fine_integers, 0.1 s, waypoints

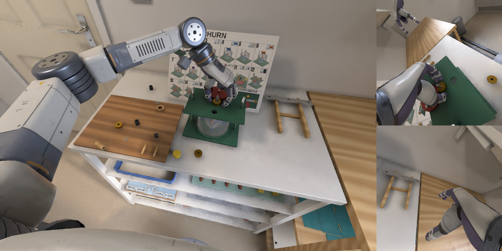R 530 -412 232, 0 0 -100, 89 -46 0, 96, tips 15 -13 123, 24 106 124, 6 106 125, -10 40 66, -21 39 60. L 561 6 149, 0 -1 -100, 13 99 -1, 35, tips 15 -21 124, 24 -71 125, 6 -71 126, -10 -41 59, -22 -40 53. Base. Head 12 51. Camera 125 16 531, 62 13 -77, 21 -98 0
52970,-41228,23178,26777,16366,21,9600,1532,-1281,12265,2389,10592,12413,623,10598,12523,-978,4009,6589,-2147,3914,5967,56093,629,14900,-2089,-31340,97,3497,1458,-2120,12445,2358,-7102,12539,624,-7131,12554,-1041,-4145,5856,-2232,-4044,5309,0,0,0,2084,8824

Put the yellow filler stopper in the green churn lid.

53032,-41216,23189,26813,16373,89,9600,1535,-1185,12280,2382,10531,12440,617,10576,12496,-983,4022,6518,-2123,3910,5883,56122,614,14965,-1846,-31348,38,3460,1505,-2184,12445,2356,-7181,12539,624,-7121,12555,-1041,-4059,6364,-2134,-3997,5705,2,-41,3,2053,8824
